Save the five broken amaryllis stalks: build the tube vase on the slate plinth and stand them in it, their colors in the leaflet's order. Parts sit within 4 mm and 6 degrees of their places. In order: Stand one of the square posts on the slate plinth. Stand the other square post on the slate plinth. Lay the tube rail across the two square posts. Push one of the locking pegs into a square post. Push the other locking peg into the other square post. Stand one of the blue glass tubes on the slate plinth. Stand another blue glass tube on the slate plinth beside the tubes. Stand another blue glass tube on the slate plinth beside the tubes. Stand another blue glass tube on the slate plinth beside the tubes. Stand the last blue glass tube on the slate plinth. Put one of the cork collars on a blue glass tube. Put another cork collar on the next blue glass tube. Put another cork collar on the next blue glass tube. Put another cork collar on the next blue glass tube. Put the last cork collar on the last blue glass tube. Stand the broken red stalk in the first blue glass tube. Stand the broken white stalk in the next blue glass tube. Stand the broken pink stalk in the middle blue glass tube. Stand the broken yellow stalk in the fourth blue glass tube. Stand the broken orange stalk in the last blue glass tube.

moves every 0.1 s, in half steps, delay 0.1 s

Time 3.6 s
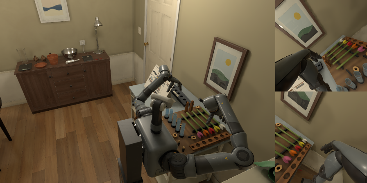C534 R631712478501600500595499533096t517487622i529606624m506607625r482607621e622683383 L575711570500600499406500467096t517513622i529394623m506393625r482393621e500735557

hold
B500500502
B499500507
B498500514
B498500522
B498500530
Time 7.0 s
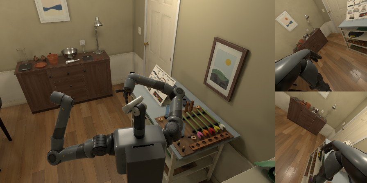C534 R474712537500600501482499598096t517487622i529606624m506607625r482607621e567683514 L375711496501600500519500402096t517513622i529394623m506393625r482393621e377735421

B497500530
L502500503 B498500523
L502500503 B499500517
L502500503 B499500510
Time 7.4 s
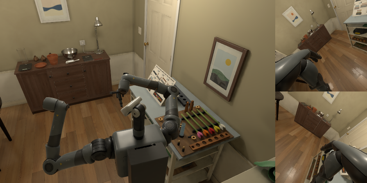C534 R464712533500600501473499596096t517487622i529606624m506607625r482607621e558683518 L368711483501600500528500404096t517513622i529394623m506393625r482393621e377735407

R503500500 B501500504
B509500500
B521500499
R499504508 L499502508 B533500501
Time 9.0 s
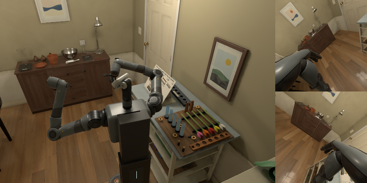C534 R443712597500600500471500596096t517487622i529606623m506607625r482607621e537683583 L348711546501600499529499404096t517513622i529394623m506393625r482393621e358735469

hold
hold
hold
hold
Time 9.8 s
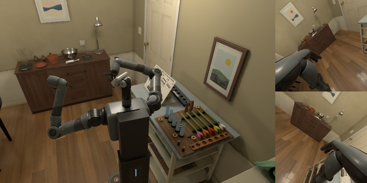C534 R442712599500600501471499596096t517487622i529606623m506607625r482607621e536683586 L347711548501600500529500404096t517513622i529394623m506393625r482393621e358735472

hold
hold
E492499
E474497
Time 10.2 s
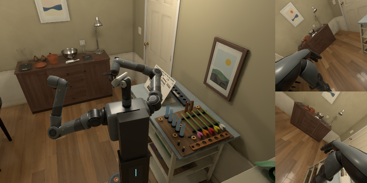C534 R442712599500600501472499596096t517487622i529606623m506607625r482607621e536683586 L348711548501600500529500404096t517513622i529394623m506393625r482393621e358735472

E447495
E418492
E390490
E366487
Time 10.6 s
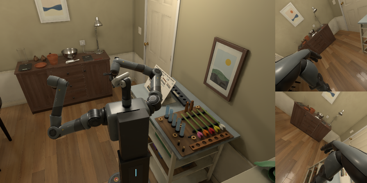C534 R442712599500600501472499596096t517487622i529606623m506607625r482607621e536683586 L348711548501600500529500404096t517513622i529394623m506393625r482393621e358735472

E348486
E336484
E331484
E333484
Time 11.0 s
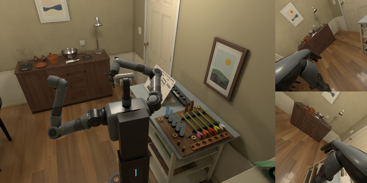C534 R442712599500600501472499596096t517487622i529606623m506607625r482607621e536683586 L348711548501600500529500404096t517513622i529394623m506393625r482393621e358735472

E342485
E358486
E379489
E405491
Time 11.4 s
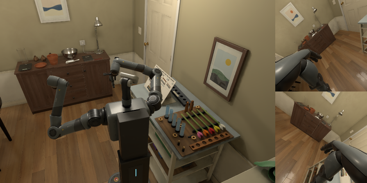C534 R442712599500600501471499596096t517487622i529606623m506607625r482607621e536683586 L348711548501600500529500404096t517513622i529394623m506393625r482393621e358735472

E435494
hold
hold
hold
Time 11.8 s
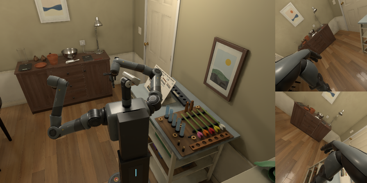C534 R442712599500600501471499596096t517487622i529606623m506607625r482607621e536683586 L348711548501600500529500404096t517513622i529394623m506393625r482393621e358735472

hold
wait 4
R500502497499500502500
R498504493495500503500
R496506489491498508500
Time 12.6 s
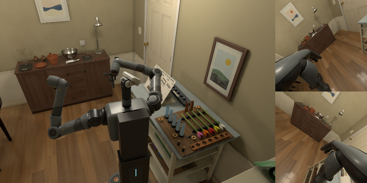C534 R442712599500600500471500596096t517487622i529606623m506607625r482607621e536684586 L348711548501600500529500404096t517513622i529394623m506393625r482393621e358735472

R494510485486498512500
R493512479480498515500
R493514474477496520500e522522502
R492512468474498523500e527524501
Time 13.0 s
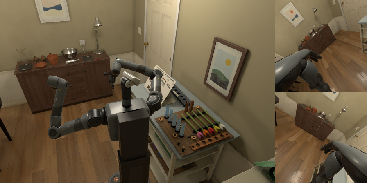C534 R441714595492599490470507595096t517487622i529606623m506607625r482607621e538687587 L348711548501600500529500404096t517513622i529394623m506393625r482393621e358735472

R493508464469500526500e527530501
R493502458462500528500e530536501
R492496455458502533500e537542499
R495488455453504536500e539546496
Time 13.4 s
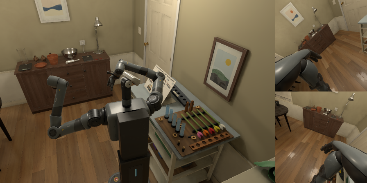C534 R438715587474591468466523591096t517487622i529606623m506607625r482607621e545694587 L348711548501600500529500404096t517513622i529394623m506393625r482393621e358735472

R498478455449506538500e542548493
R503468458443510539500e547552489
R506456464439512541500e548552485
R511444473435516543500e553552479
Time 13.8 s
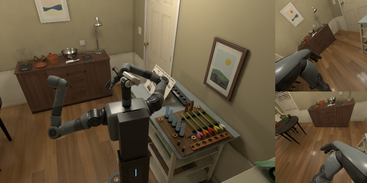C534 R437710576450563440461545580096t517487622i529606623m506607625r482607621e554704586 L348711548501600500529500404096t517513622i529394623m506393625r482393621e358735472

R518436487429520543500e555550473
R526428500425522542500e556548468
R536424516422526543500e560548461
R545424533418528542500e559548455
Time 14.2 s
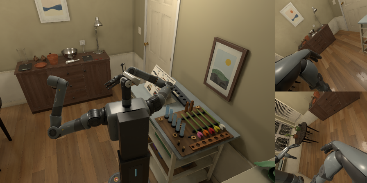C534 R439695572429509430452567557096t517487622i529606623m506607625r482607621e565714580 L348711548501600500529500404096t517513622i529394623m506393625r482393621e358735472

R553430553413530541500e561542449
R560440572410534538500e559534445
R569456586407536536500e558528441
R578474598403538535500e556522437
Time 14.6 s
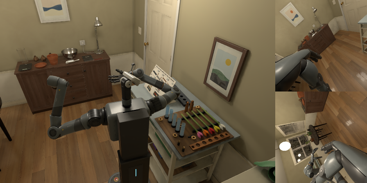C534 R450678584422450462440577523096t517487622i529606623m506607625r482607621e578722570 L348711548501600500529500404096t517513622i529394623m506393625r482393621e358735472

R584494606400538535500e553516434
R589510607397534535500e546510437
R591522601397530535500
R588532589400524535500
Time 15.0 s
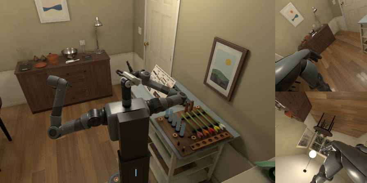C534 R468674608437429530423563487096t517487622i529606623m506607625r482607621e590724556 L348711548501600500529500404096t517513622i529394623m506393625r482393621e358735472

R584542575403520535500
R578552563403518535500
R572558550406516535500e523494455
R567560538410514535500e518498458
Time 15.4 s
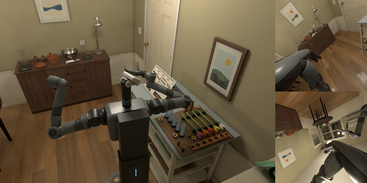C534 R487684627460459582409523467096t517487622i529606623m506607625r482607621e596724545 L348711548501600500529500404096t517513622i529394623m506393625r482393621e358735472

R563564527407512539500e518498458
R557556515413510541500e516494461
R549550503419508540500e513494464
R542546493422508540500
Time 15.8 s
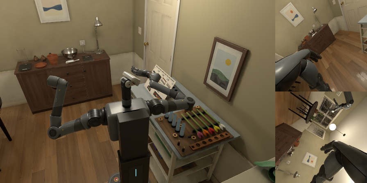C534 R501698634471510595407476474096t517487622i529606623m506607625r482607621e600722537 L348711548501600500529500404096t517513622i529394623m506393625r482393621e358735472

R532542482423506538500
R523538472424504537500
R513534464427502536500e509484469
R508530458428502535500e509478469
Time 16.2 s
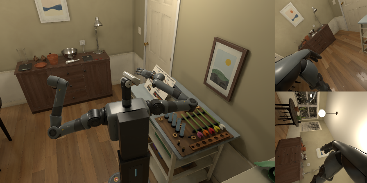C534 R508709630465552578418442502096t517487622i529606623m506607625r482607621e603720529 L348711548501600500529500404096t517513622i529394623m506393625r482393621e358735472

R506524454429502530500e508474473
R512516450432502525500e507474472
R525508453437506511500e507472469
R544500464450510496500e507474472
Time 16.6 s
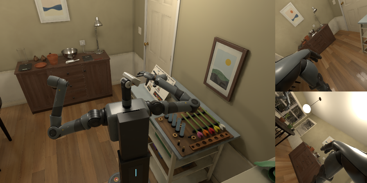C534 R509715619450575544433435536096t517487622i529606623m506607625r482607621e604715523 L348711548501600500529500404096t517513622i529394623m506393625r482393621e357735473

R563496476463514483500e506474477
R572488486472516475500e504478485
R576482489477518471500e501474486 Le501494498
R577482484478520472500e500476487
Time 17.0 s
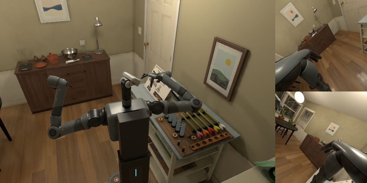C534 R522715612461589523434456560096t517487622i529606623m506607625r482607621e605710517 L348711548501600500529500404096t517513622i529394623m506393625r482393621e357735473

R573480482480522474500e500478487
R569478481483520476500e500480487
R562476480483520479500e499480492
R556476481484520482500e500482490
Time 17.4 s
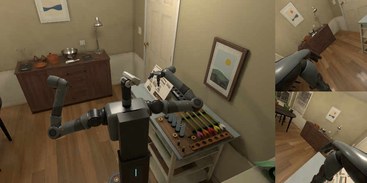C534 R538711608481597513438477575096t517487622i529606623m506607625r482607621e606706514 L348711548501600500529500404096t517513622i529394623m506393625r482393621e358735472

R549478480488518483500e499484492
R543480481491516485500e499486492
R538482482492514488500e499492494
R531484484492512491500e498490499
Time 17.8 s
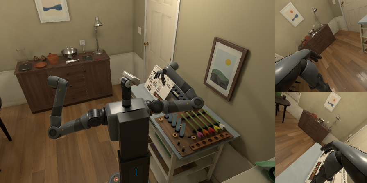C534 R549707603493600506448492585096t517487622i529606623m506607625r482607621e605703511 L348711548501600500529500404096t517513622i529394623m506393625r482393621e358735472

R523486488493510492500e498488499
R518490491495508493500
R512494494497504495500
R505496497
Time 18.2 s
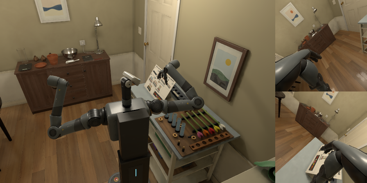C534 R555704600499600501455499589096t517487622i529606623m506607625r482607621e605701510 L348711548501600500529500404096t517513622i529394623m506393625r482393621e358735472

R501498498
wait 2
R500500500
Rr500495501
Rr502473499
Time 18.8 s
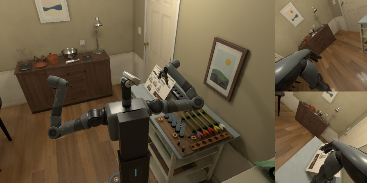C534 R556703599500600500455500589096t517487622i529606623m506607625r482607621e605701511 L348711548501600500529500404096t517513622i529394623m506393625r482393621e358735472

Rr505441478
Rr504441453
Rr502464448
hold
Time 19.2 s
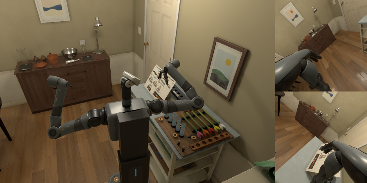C534 R556703599500600500455500589096t517487622i529606623m506607625r487543589e605701511 L348711548501600500529500404096t517513622i529394623m506393625r482393621e358735472

Rr500501489
Rr500500497
R508504499t500504501i500496501m500496500
R527516498t500510502i499491501m500490500e502522491
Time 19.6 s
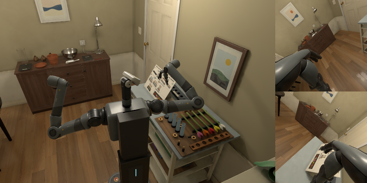C534 R556703599500600500455500589096t517487622i529606624m506607625r487541568e605701511 L348711548501600500529500404096t517513622i529394623m506393625r482393621e358735472

R551528500t500511501i499489501m500488500e503544490
R574540500t500512501i499488500m500488500e503556484 Le500502500
R588550499t500512500i499488500m500488500e499554476
R594554498500498500500t500512500i499488500m500488500e496558479
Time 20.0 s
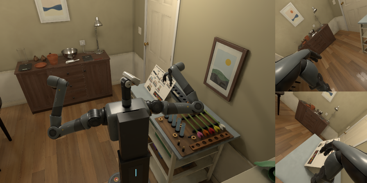C534 R568710599500600500455500589075t517500624i528592625m506593625r487540567e606709508 L348711548501600500529500404096t517513622i529394623m506393625r482393621e358735472

R595554500t500512500i499488500m500488500e495548481
R595554500t500511500i499488500m500488500
R595554500500498497500t500510500i500495500m500489500
R595554500t500508500i500495500m500495500
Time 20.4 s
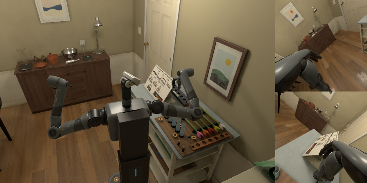C534 R589722599500600500454500589046t517514624i526577625m506578625r487540567e605719503 L348711548501600500529500404096t517513622i529394623m506393625r482393621e358735472

R595554500t500502500i500497500m500497500
R595554500t500498500i500499500
R595552500t500503499i500497499m500496499r500500499e500500500
R595552500501498498500t500501500i500499500m500499500
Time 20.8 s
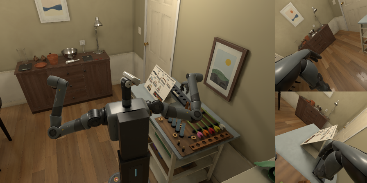C534 R610734600501600500453500589039t517518624i526574625m506574625r487540567e604723501 L348711548501600500529500404096t517513622i529394623m506393625r482393621e358735472

R589554497t500503500i500498500m500499500
R575560499t500501500i500500501m500501500
R557560499m500501500r500500501
R531552499
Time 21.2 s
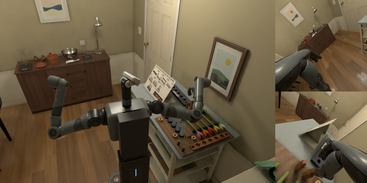C534 R628747599501600500453500588035t517521624i526573625m506572624r487540566e604724503 L348711548501600500529500404096t517513622i529394623m506393625r482393621e358735472

R510536500
R500516500i500500499
R498504499
hold
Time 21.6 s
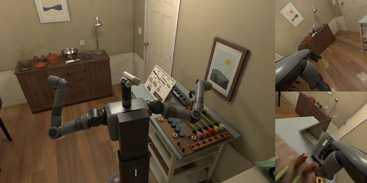C534 R631753599501600501453500588035t517521623i526573625m506573624r487540567e604726504 L348711548501600500529500404096t517513622i529394623m506393625r482393621e358735472

hold
hold
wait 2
R500518500502500501500
R501538498e496510492
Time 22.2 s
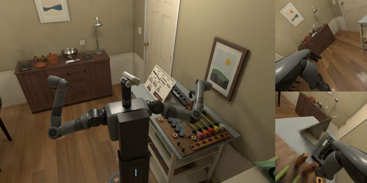C534 R631754599501600501453500588035t517521623i526573624m506573624r487540567e604726504 L348711548501600500529500404096t517513622i529394623m506393625r482393621e358735472

R501548498502500501500e496510489
R500548500
R500542500
R498534499
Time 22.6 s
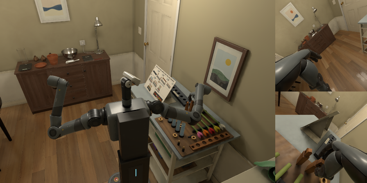C534 R631764599501600501453499588035t517521623i526573624m506573624r487540567e603729502 L348711548501600500529500404096t517513622i529394623m506393625r482393621e358735472

R498520499
R500506500
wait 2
Rt500502500i500498500m500498500
Rt500508500i499493500m500492500
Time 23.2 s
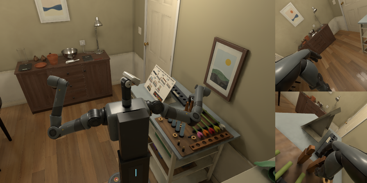C534 R631767599501600502453499588035t517521623i526573624m506573624r487540567e602731502 L348711548501600500529500404096t517513622i529394623m506393625r482393621e358735472

Rt500511500i499489500m500488500
Rt500510500i499490500m500489500
Rt500503499i500499500m500499499r500500499
Rt501510497i500498499m500498498r500500497
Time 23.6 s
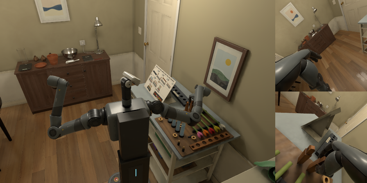C534 R631767599501600502453499588020t517527624i525564625m506564625r487540567e602730502 L348711548501600500529500404096t517513622i529394623m506393625r482393621e358735472

Rt502518494i500495498m500495497
Ri499493498m500493497r500500497
Rt501518495i499490497m500490497r500500497
Rt501517495r500500497
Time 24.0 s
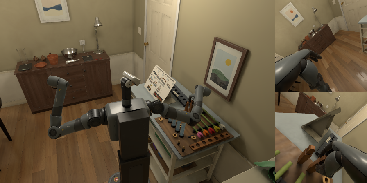C534 R631767599501600502453499588019t518530623i525566625m506565624r487541564e602730502 L348711548501600500529500404096t517513622i529394623m506393625r482393621e358735472

Rr500500497
Rr500500497
hold
R500496500m500491496r500501497
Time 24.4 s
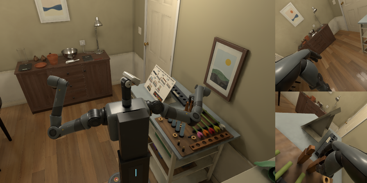C534 R631767599501600502453499588018t517530623i525565624m506565625r487541560e602731502 L348711548501600500529500404096t517513622i529394623m506393625r482393621e358735472

R500480500
R500456500
R500430500r500501499
R499412502
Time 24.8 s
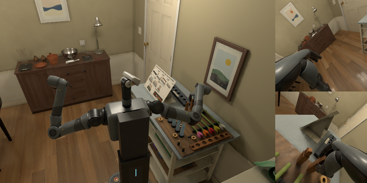C534 R631761599501600502453499588018t517530623i525565624m506565624r487542557e603729502 L348711548501600500529500404096t517513622i529394623m506393625r482393621e358735472

R499410502e508466509
R500418500
R500436500500500500500
R500456500
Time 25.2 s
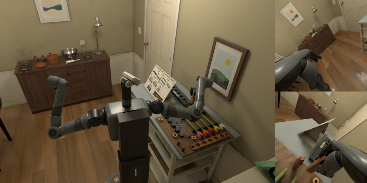C534 R631743599501600502453499588018t517530623i525565624m506565624r487542557e604723504 L348711548501600500529500404096t517513622i529394623m506393625r482393621e358735472

R500478500
hold
hold
hold
R500496500 L500498500
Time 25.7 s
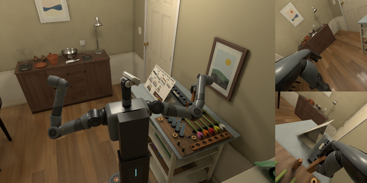C534 R631739599501600502453499588018t517530623i525565624m506565624r487542557e605721506 L348711548501600500529500404096t517513622i529394623m506393625r482393621e358735472

R500488500e500486500 L500490500e500488500
R500476500e501474498 L500476500e500476500
R500466500e500464500 L498464499e500466500
R500456500e500460500 L498456499e499458502
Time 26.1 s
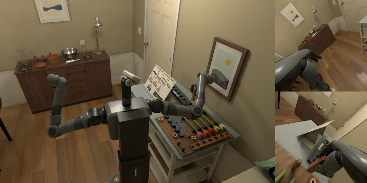C534 R631735599501600502453499588018t517530623i525565624m506565624r486542557e605718506 L348707548501600500529500404096t517513622i529394623m506393625r482393621e357732472

R500448500e500456503 L500450500e497452503
R500454500e500458500 L500454500e499456502
R500460500e500460500 L500460500e500460500
R500462500e500460500 L500462500e501460498
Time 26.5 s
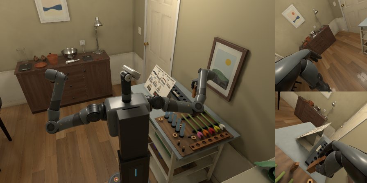C534 R631725599501600502453499588018t517530623i525565624m506565624r486542557e605709506 L348697548501600500529500404096t517513622i529394623m506393625r482393621e357722473

R500458500e500458500 L500460500e501458498
R498454499e500456500 L500454500e500456500
R498454499e500456500 L500454500e500456500
R500456500e500456500 L500458500e500458500
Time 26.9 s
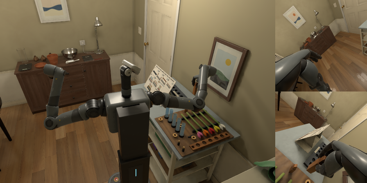C534 R631715599501600502453499588018t517530623i525565624m506565624r486542557e605700506 L348687548501600500529500404096t517513622i529394623m506393625r482393621e357713473

R500460500e500458500 L500460500e500460500
R500460500e500460500 L500460500e500460500
R500458500e500458500 L498458499e500458500
R500458500e500458500 L498460499e501460498
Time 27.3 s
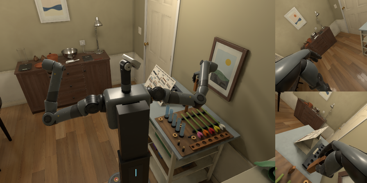C534 R631706599501600502453499588018t517530623i525565624m506565624r487542557e605691506 L348679548501600500529500404096t517513622i529394623m506393625r482393621e357704473

R500458500e500458500 L501458498e501458498
R500458500e500458497 L501458498e501458498
R500464500e500458497 L500464500e503462497
R500476500e498468496 L500476500e503474497
